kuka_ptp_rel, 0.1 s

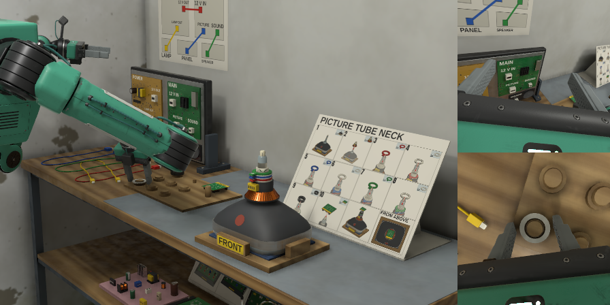R joints 57 20 -83 104 -136 80 52, 529 27 26, 28 17 -95, 49 -87 -1, 56. L joints 21 17 15 136 -126 77 -11, 556 261 397, 85 -52 -10, -52 -85 -2, 110. Torso joints 653. Base. Camera -538 -1754 637, 61 76 -25, 78 -62 0

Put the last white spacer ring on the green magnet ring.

R: PTP_REL {A1 0.03, A2 0.00, A3 0.00, A4 -0.07, A5 0.10, A6 0.00, A7 -0.06}
R: GRIP(15.9)
